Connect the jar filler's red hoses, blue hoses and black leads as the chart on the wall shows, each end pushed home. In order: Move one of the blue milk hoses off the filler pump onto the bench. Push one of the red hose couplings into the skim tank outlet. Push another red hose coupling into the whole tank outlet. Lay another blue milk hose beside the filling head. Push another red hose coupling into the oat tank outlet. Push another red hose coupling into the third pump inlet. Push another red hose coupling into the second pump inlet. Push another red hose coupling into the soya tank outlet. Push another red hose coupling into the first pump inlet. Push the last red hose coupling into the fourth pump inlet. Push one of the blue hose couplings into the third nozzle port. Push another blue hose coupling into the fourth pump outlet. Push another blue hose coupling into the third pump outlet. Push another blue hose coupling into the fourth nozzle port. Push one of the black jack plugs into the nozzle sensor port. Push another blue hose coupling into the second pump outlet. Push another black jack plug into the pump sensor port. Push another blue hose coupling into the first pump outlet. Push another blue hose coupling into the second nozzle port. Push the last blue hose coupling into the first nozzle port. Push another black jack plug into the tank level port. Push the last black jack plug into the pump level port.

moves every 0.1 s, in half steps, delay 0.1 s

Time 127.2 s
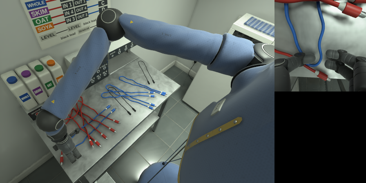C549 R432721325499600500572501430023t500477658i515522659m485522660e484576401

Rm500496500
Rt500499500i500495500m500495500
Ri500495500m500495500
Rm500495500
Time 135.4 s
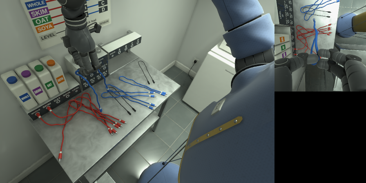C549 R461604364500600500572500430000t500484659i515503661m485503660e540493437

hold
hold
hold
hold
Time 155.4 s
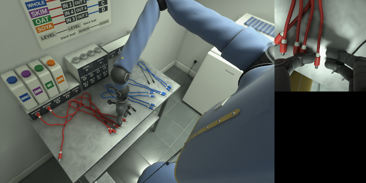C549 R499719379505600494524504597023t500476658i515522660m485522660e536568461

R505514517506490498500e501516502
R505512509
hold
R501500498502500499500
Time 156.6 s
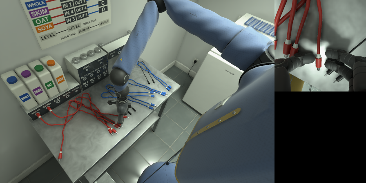C549 R500721382506600499514500599023t500476658i515521659m485522660e535570460

R499502496t500505498i500496499m500496498
R500502500t500508496i500493498m500494497
R502500499t500509496i500492498m500493497
hold
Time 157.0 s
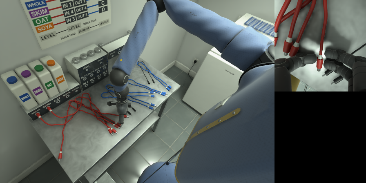C549 R499721382506600500507500600014t500482656i515518658m485518658e535570459

Rt500503500
Rt500506498i500495499m500494499
Rt500507497i500494498m500493498
Ri500493498m500492498
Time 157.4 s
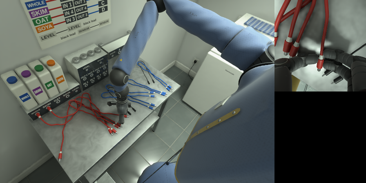C549 R499721382506600499507500600009t500485656i515515658m485517658e535570459

Rt500508497
Ri500493498
Rm500492497
Rt500508496i500493497m500491497
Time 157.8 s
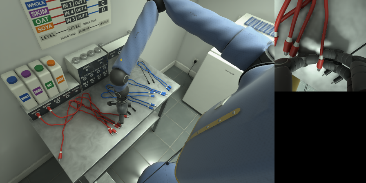C549 R499721382506600499507500600008t500485657i515514659m485516659e535570459

Rt500509496i500492497
hold
R501498496
R499480496500500494500
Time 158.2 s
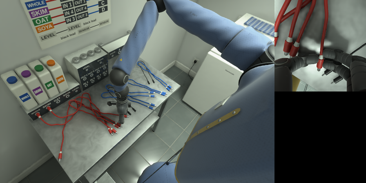C549 R499721382506600499507500600008t500485657i515514659m485516659e535570459

R497458497500504485500
R480452498497524484500
R466458498498546486500
R456466499498560486500e506502506
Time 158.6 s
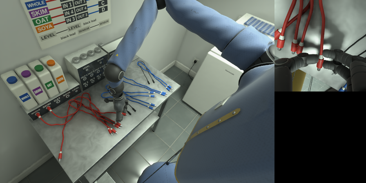C549 R497713382515599497520500598007t500485657i515514659m485516660e534566458

R452472500497566489500e512510511
R449474499495570491500
R449474499495570491500
R451476498493568492500
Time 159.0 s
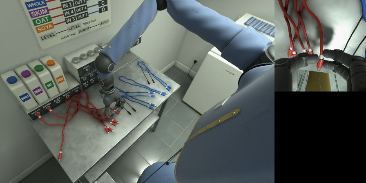C549 R486707382519597485566499575007t500485657i515514659m485516660e536567460

R451476498492570494500
R453478497493570496500t500510495i500491496m500490496
R451482498495570497500e533532526
R451486496496570499500e530532524
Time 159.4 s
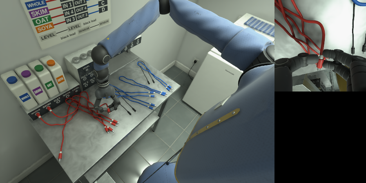C549 R475703382512595472595498531007t500485657i515514660m485516660e543574466

R449488497496570499500
R449492497498570501500
R448496495500570500500
R448500495500570500500
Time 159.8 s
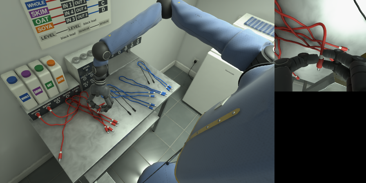C549 R464701381496595468597496477007t500485658i515514660m485516660e548581470

R446502495502570499500e491528492
R448504493503570497500
R445502492503570497500
R448506493501570498500
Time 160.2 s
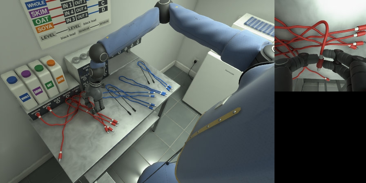C549 R451702381483596476572495430007t500485658i515514660m485516660e546587468

R446502493501570498500
R446504493501570498500e455518463
R444504494501570498500e449514457
R446502493501570498500e448514453
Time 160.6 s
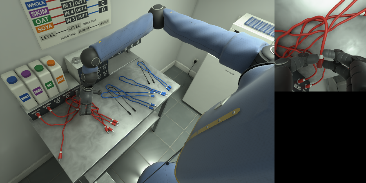C549 R439704380476596488526494404007t500485658i515514660m485516660e538593462

R443502492501570496500
R445504492499570496500
R444504494499570496500
R443506498499566496500e445512437
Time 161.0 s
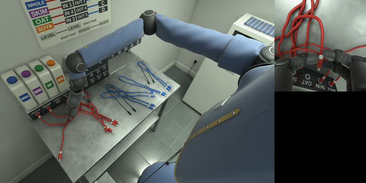C549 R426705380476597500472493404007t500485658i515514660m485516660e527596451

R440512502499562496500e442488434
R444520515496544495500e454490445
R450524528496522493500e471504461
R460526533496508495500
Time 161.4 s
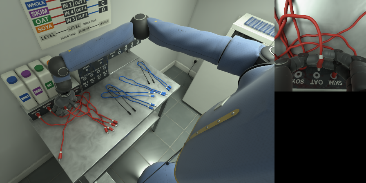C549 R414709383483598506437493423007t500485658i515514660m485516660e516596438

R467524529494502495500
R482514516
hold
hold
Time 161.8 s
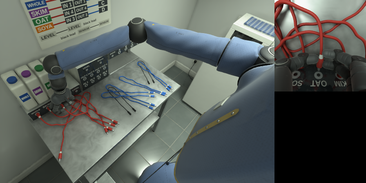C549 R408713388486599503435493424007t500485658i515514660m485516660e513598433

hold
hold
R500498500
R501498502
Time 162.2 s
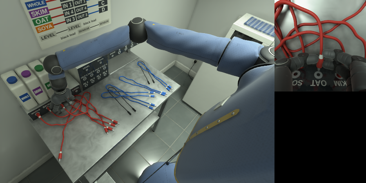C549 R408713388485599503435493424007t500485658i515514660m485516660e513598433

R500498500
hold
hold
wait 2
R488496508500498500500
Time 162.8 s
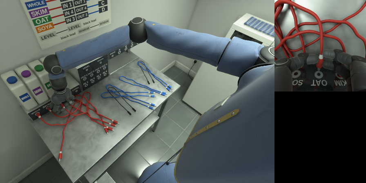C549 R408713388485599503435493424007t500485658i515514660m485516660e513598433

R477496515499496498500
R479500513
R485504507
R491502505
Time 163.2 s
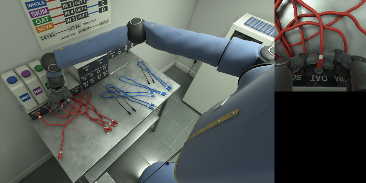C549 R404714391486599502437493423007t500485658i515514660m485516660e511598431

R495496504
hold
hold
hold
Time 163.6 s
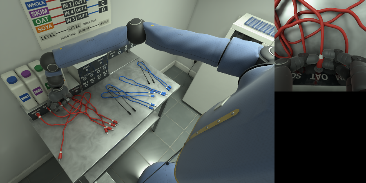C549 R403714392486599502437493423007t500485658i515514660m485516660e511598430

hold
R493498504t500512493i500490495m500488494
R488498510t500513493i500489495
R486498510
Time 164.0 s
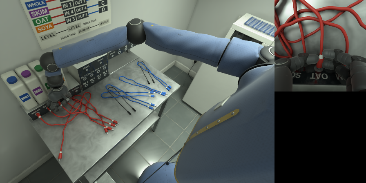C549 R402714393486599502437493423007t500485658i515514660m485515660e511598430

R487498512m500488494
R487498512
hold
hold
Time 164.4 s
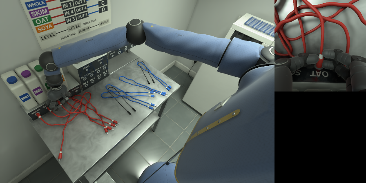C549 R401714394486599502437493423007t500485658i515514660m485515660e510599429

hold
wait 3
R497498503t500511493i500491495m500489494
R500498500t500504497i500498498m500496497
R499498498t500495501i500506500m500504500
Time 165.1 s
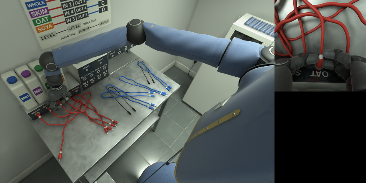C549 R401714394486599502437493423007t500485658i515514660m485515660e510599429

Rt500492502i500508501m500507500
Rt500491502i500509501m500507500
R501498498i500505501
Rt500498500i500502500m500502500
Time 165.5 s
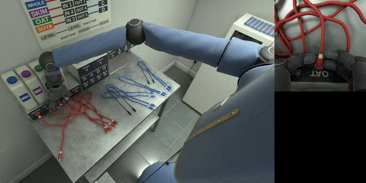C549 R401714394486599502437493423022t500477659i515522660m485521660e510598429

R503494497
R510478493
R519460486500498500500
R537454472500492500500e511472524
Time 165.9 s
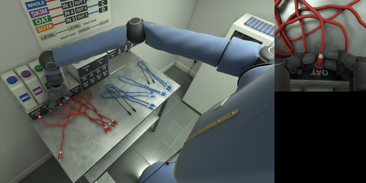C549 R402711393486599502437493423024t500476659i515522660m485522660e511598430

R555458460499482498500
R559472467501460498500
R560486478501436496500
R559496486501428496500
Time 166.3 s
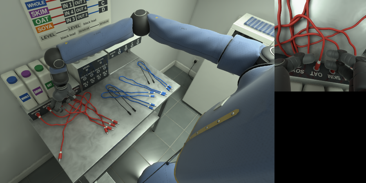C549 R414704386486599500456494410024t500476659i515522660m485522660e515591438

R555498489501426496500
R555498489501424496500e512476519
R557496487501424496500e512470517
R555496488503426495500
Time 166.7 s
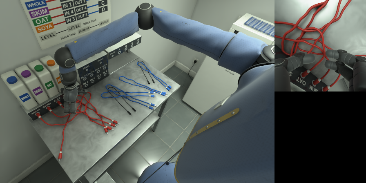C549 R426703384490599494511495401024t500476659i515522660m485522660e521586445

R557498487503426497500
R555496488503426497500
R555498488503426497500
R554498486503426497500e501468504
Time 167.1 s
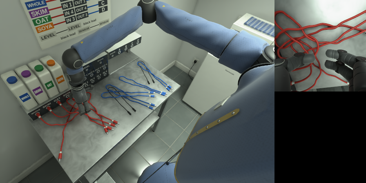C549 R438703382496600493564497423024t500476659i515522660m485522660e523579449

R555500488503428497500e500466500
R555502488504426499500e502472501
R556504485502424499500e502474499
R556502485502426499500
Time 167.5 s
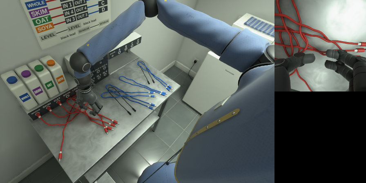C549 R451704380500600494595498470024t500476659i515522660m485522660e524572449

R555502488504428501500
R557508487504428501500
R557508487502426499500
R555508488502426501500e501474498
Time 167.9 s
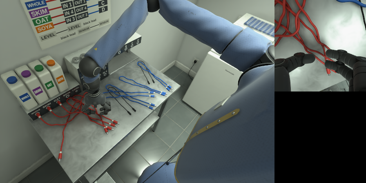C549 R463705377502600497597499526024t500476659i515522660m485522660e525565449

R554510486502428501500
R557510487502426501500
R557510487501426502500
R551508489501434502500
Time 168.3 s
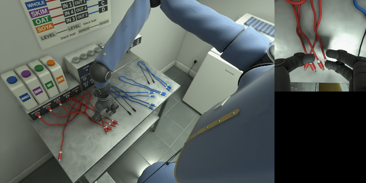C549 R475708375501600500567499574024t500476659i515522660m485522660e525560448

R545508490501440502500e502486499
R535506491501454502500e502488499
R525502492500470500500
R513500494499484498500
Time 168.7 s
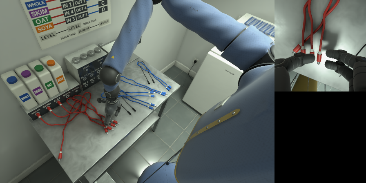C549 R484710373500600500532500595024t500476659i515522660m485522660e525557448

hold
R499498498500500500500
R501498498
R501498498
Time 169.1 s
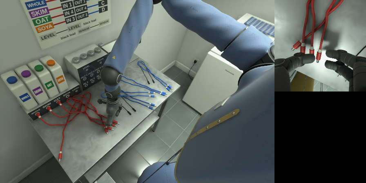C549 R485710373500600500528500596024t500476659i515522660m485522660e525556448

hold
hold
R502506499490504501500
R504514499477508501500
R507518502471508500500
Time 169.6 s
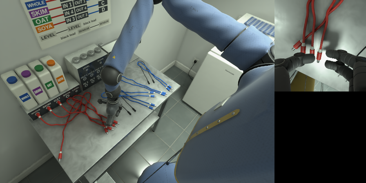C549 R485710373500600497529503596024t500476659i515522660m485522660e528558451

R504520501471508502500
R503532497482506501500
R501538498494500500500
R502526508504492499500
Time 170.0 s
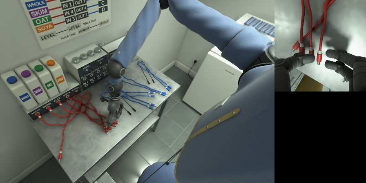C549 R486716373499598479534520592024t500476659i515522660m485522660e539568463

R508506520511486497500e492500494
R513496528524482495500e475496478
R513496528531480493500e451488456
R507504523524482495500
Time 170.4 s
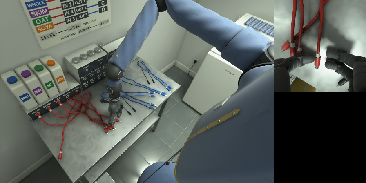C549 R488720378503599487526512596024t500476659i515522660m485522660e536569460

R503512518512488498500
R504510513506494498500
hold
R502502499
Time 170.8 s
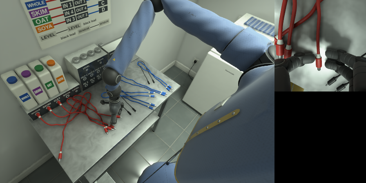C549 R489721382506600499516500599023t500476658i515521659m485522660e531568455

Ri500502502
R501502498500500500500
R501502498500498500500t500500501i500503503
R500500494500490500500
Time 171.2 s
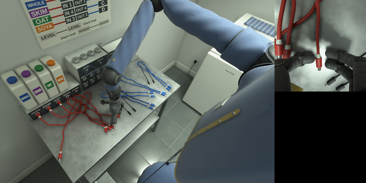C549 R489721382506600499516500599023t500476658i515521659m485522660e530568455

R498498492500484500500
R498500492500482500500i500503503e501516502
R496504495499482498500t500503500i500498501m500497500e507532510
R498504499499488498500t500504498i500498499m500498499e510532512
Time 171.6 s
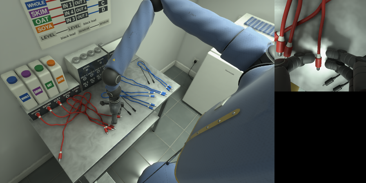C549 R489721382506600500506500600024t500476659i515522660m485522660e530568455

R500504500t500506496i500495498m500495498
Rt500509495i500493497m500493497
R501500498t500509496i500492498m500492497
hold
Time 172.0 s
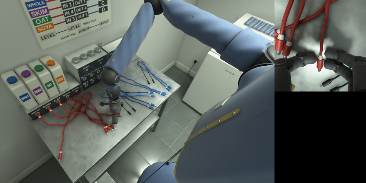C549 R489721382506600500501500600013t500482656i515518657m485518658e531572456

Rt500506498i500495499m500494498
Rt500507498i500495499m500493498
Ri500494499
Rt500508497m500492497
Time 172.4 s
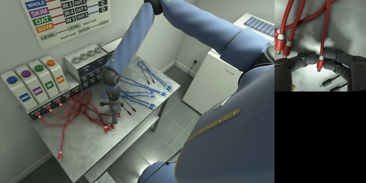C549 R489721382506600500501500600008t500485656i515515657m485517658e531572456

Ri500493498
Rm500491497
hold
Rt500508496
R501498498
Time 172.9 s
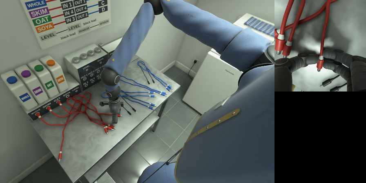C549 R489721382506600500501500600008t500485656i515514658m485516659e531572456

hold
hold
hold
R499474496500500494500
